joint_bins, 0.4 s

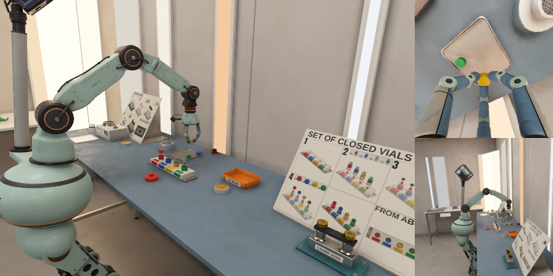R joints 12 42 75 2 56 -32, 580 -125 78, 0 0 -100, 95 33 0, 19, tips 0 -17 146, 16 9 146, -15 9 146. Torso joints 286. Base. Camera -399 -1100 491, 72 63 -28, 66 -75 2

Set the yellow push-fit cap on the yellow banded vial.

147 93 174 131 117 74 8 128 128 128 128 128 128 128 128 128 128 128 128 128
